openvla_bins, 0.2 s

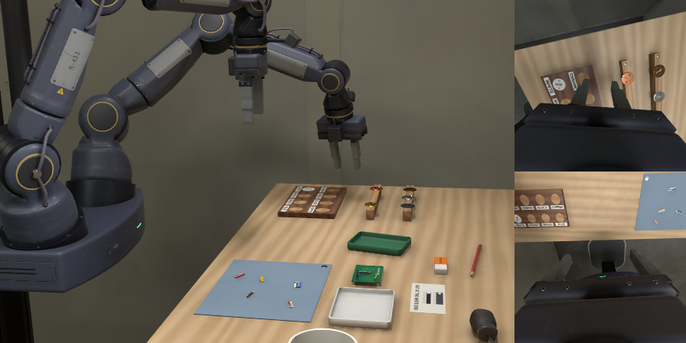R -8 -120 1502, 3 97 23, -17 24 -96, 110. L 222 -19 1817, 19 90 38, 86 4 -52, 41. Camera 497, -3 -97 -23

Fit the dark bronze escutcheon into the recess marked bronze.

128 128 128 128 128 128 255 162 129 116 154 146 117 94
